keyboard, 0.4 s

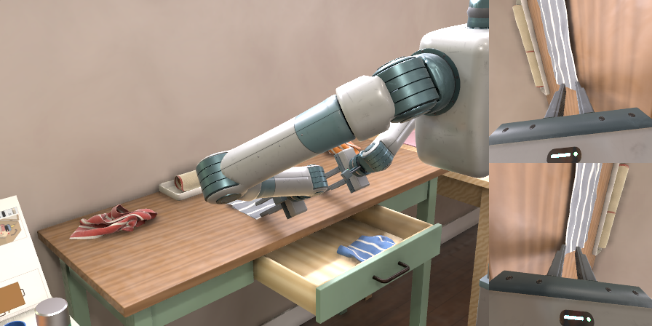R 230 729 1756, -52 57 63, -36 -82 45, 24. L 25 728 1590, -51 58 64, 36 82 -45, 24. Base. Camera 1622, -1 34 94, 100 4 0

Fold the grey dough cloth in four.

R> d15 r17 s19 L> d16 r17 s19
